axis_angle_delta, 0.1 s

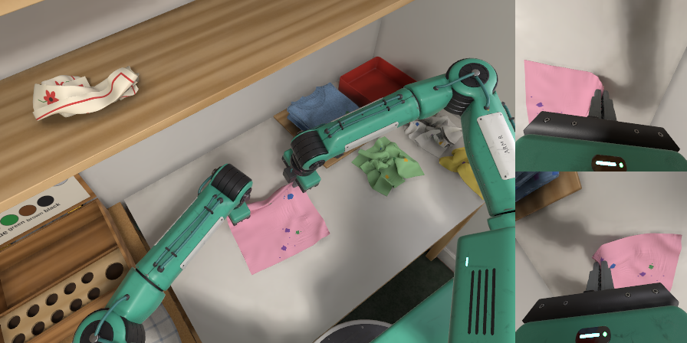R 582 -63 91, 26 -1 -97, -96 5 -26, 3. L 599 136 96, 25 -1 -97, 97 -4 25, 3. Base. Camera 134 279 938, 52 -26 -81, -53 -84 -7

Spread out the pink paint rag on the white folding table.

right position: 2.1 -0.1 -1.8; rotation: 0.30 -0.73 0.61 0.6; gripper: 0.3
left position: 2.2 -0.1 -1.9; rotation: -0.13 -0.99 -0.05 0.6; gripper: 0.0
base: 0.0 0.0 0.0
